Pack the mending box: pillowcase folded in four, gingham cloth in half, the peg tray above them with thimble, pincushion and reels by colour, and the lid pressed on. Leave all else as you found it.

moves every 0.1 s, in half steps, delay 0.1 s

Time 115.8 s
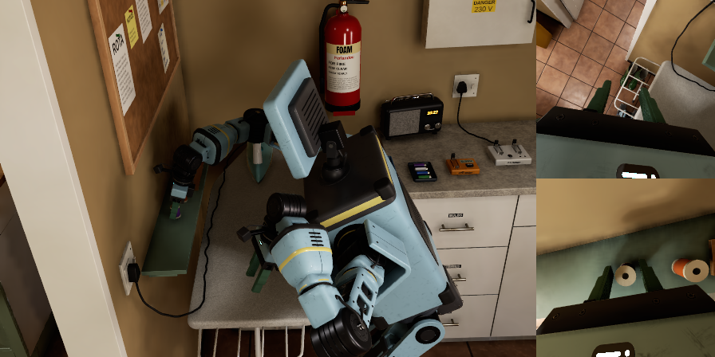C532 R409772642466594500502501600045e480723698 L481737512459591490475500597049e529723454

hold
R500500500500500500460
R500500500500500500460
R500500500500500500464
hold
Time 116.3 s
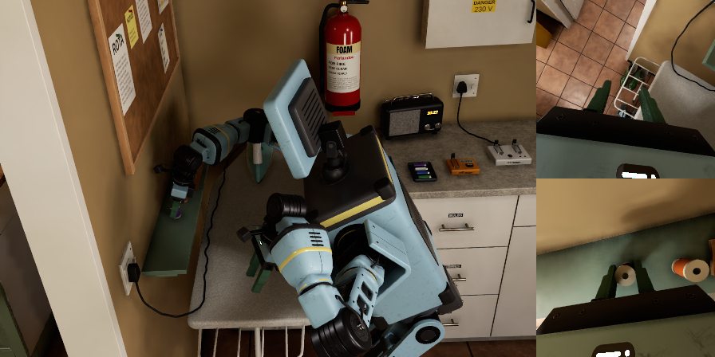C532 R409772642466594500502500600029e480723698 L481737512459591490475500597049e529723454

R502480499
R506444500
R510426509
R511434528
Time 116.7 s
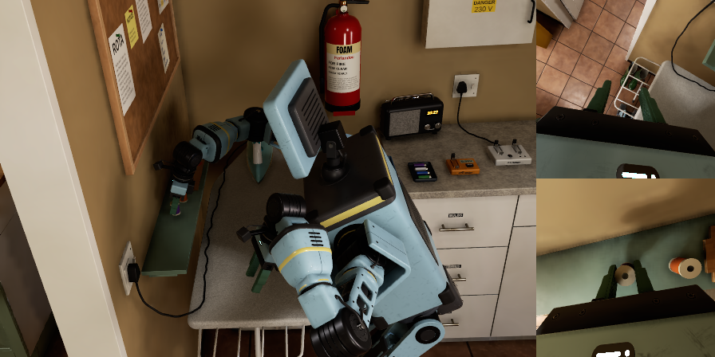C532 R409769642466594500502501600028e481721698 L481737512459591490475500597049e529723454

R510456556e527482534
R509480585e537492552
R508496603
R508500609
